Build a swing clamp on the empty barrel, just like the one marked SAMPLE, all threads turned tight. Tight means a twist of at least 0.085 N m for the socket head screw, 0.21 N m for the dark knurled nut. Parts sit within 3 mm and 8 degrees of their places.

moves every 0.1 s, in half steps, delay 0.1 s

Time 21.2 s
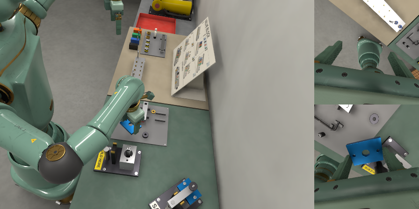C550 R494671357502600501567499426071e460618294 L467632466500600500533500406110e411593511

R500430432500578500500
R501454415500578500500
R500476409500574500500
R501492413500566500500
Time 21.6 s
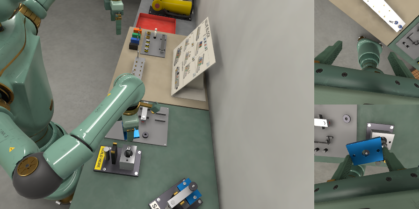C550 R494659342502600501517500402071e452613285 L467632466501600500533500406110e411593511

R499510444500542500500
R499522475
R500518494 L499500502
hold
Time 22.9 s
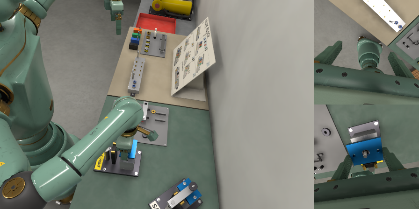C550 R494670332501600501492501400071e446620276 L467632466501600500533500406110e411593511

hold
hold
hold
R500506500498500499500
R502514501
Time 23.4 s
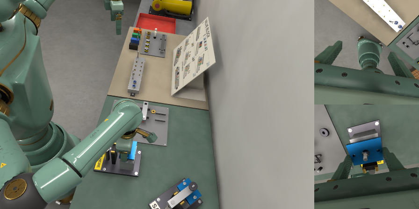C550 R494672332501600501492501400071e446621276 L467632466501600500533500406110e411593511

R502520501
R500520500
R498520499
R498518499
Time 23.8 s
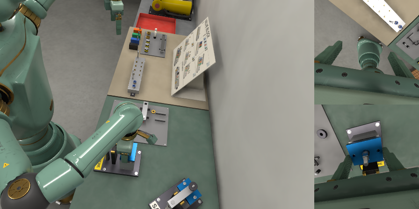C550 R494676332501600500492500400071e447622277 L467632466501600500533500406110e411593511

hold
hold
hold
R498498499500500500515
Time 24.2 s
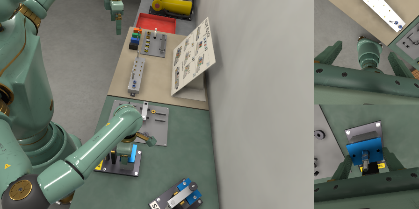C550 R494679332501600500492500400071e447623276 L467632466501600500533500406110e411593511

hold
R500500500
hold
hold
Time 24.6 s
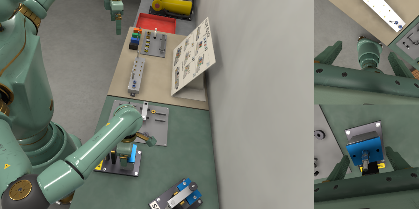C550 R494679332501600500492500400086e447623276 L467632466501600500533500406110e411593511

hold
R498478499
R498452499
R500424500
R498410506500498500491
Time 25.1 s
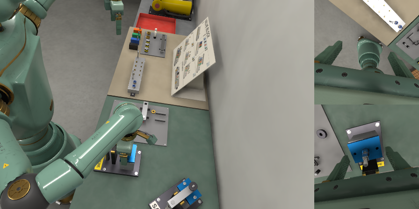C550 R494674332501600500492500400086e447622276 L467632466500600500533500406110e411593511

R493426527500488500500
R488456553500476500489
R484492581498464499500
R481518599498456499491
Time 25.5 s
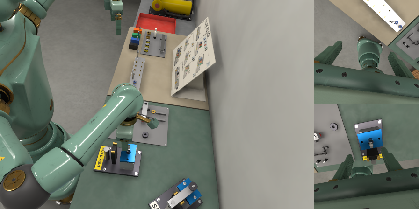C550 R493660337501600500500500400066e449615280 L467632466501600500533500406110e411593511

R478536604500454500500
R478540602502452501492
R478542602502452501500
R478544602500452500491
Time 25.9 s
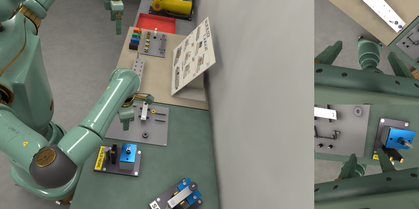C550 R489666358501600499533499406049e459616292 L467632467500600500533500406110e411593511

R478544604500452500500
R478544604502452499492
R478542602502452499500
R479542600502452499492
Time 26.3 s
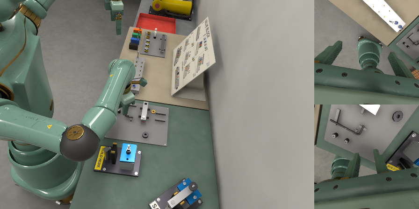C550 R484675380501600499564499423032e467619310 L467632467501600500533500406110e411593511

R480544596502454501500
R482544586500458500500
R489542555501474498500
R496538524502490499500
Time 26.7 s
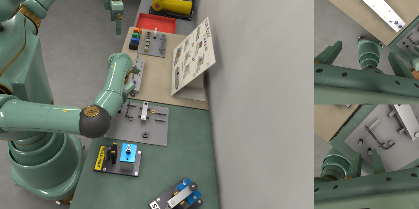C550 R480684400501600499585499448024e471623329 L467632467501600500533500406110e411593511

R498524506
hold
hold
hold
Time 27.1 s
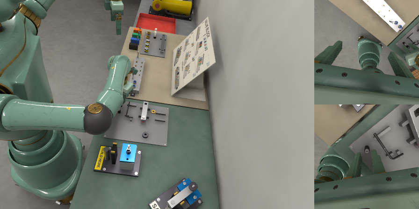C550 R480689403501600500588499452024e471626332 L467632466501600500533500406110e411593511

R501508498500500500495
R502518499
R502522499
R500520500
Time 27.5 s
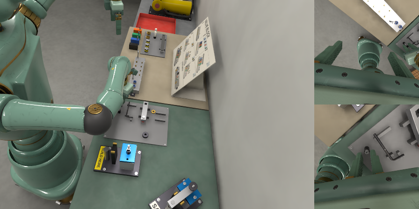C550 R480691403501600500588499452019e471628332 L467632466501600500533500406110e411593511

hold
R498504499
hold
R499500498499500502481
